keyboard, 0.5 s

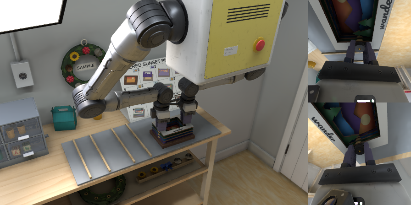R 158 722 1070, 0 100 0, -25 0 97, 24. L 38 722 1009, -1 100 0, 24 0 -97, 24. Base. Camera 814, 1 51 86, 100 -1 0

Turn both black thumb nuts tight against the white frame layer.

R> z13 L> z13
